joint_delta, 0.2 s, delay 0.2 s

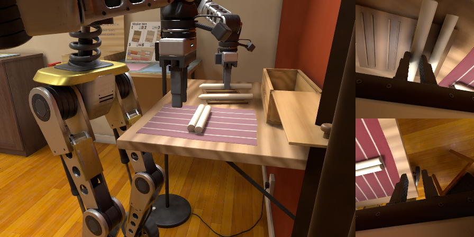R joints 57 36 -68 112 -114 100 -128, 383 -125 121, 0 0 -100, 28 -96 0, 28. L joints 31 74 -59 120 64 -75 76, 318 322 50, 0 0 -100, 51 -86 0, 20. Torso joints 445. Base. Camera 645 -569 271, -48 80 -35, 86 51 -1

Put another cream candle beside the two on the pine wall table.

L531454497516491446418495 B500500500
